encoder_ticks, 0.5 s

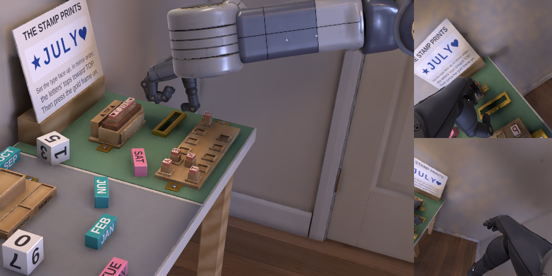R joints 34 105 -55 106 78 -108 68, 442 -100 1151, 0 0 -100, 100 0 0, 96, tips 15 -12 123, 21 106 124, 4 106 125, -13 107 122, -28 104 102. L joints 47 82 -108 104 39 -69 88, 512 190 844, 0 -1 -100, -97 -25 0, 27, tips 16 -17 107, 16 -74 107, 6 -43 74, -10 -40 66, -21 -39 60. Torso joints 541. Camera -199 1134 1451, 48 -73 -49, -81 -59 9
2431,3242,1424,3256,2933,817,2824,96,15,-12,123,21,106,124,4,106,125,-13,107,122,-28,104,102,2581,2979,821,3237,2488,1265,3044,27,16,-17,107,16,-74,107,6,-43,74,-10,-40,66,-21,-39,60,541

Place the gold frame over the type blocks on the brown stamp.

2431,3242,1424,3256,2933,817,2824,96,15,-12,123,21,106,124,4,106,125,-13,107,122,-28,104,102,2581,2971,816,3232,2477,1268,3046,21,17,-22,106,17,-71,108,6,-44,74,-10,-40,66,-21,-39,59,541
